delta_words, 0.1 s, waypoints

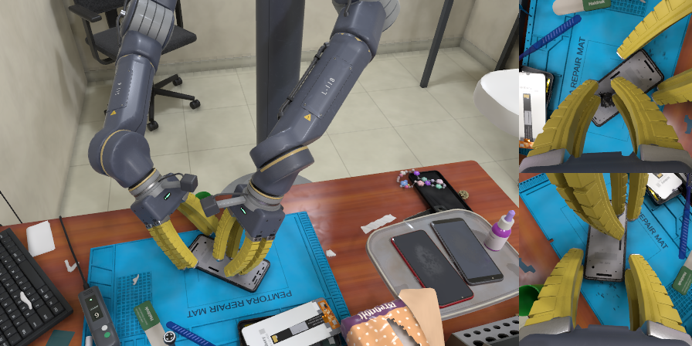R -112 647 498, 58 77 -28, -44 0 -90, 71. L -55 637 452, -39 89 -24, -52 0 86, 19. Camera 669, 0 67 74, 100 0 0

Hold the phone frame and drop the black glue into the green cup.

R right 0 cw 1 close 3 L up 25 tipaway 0 close 2
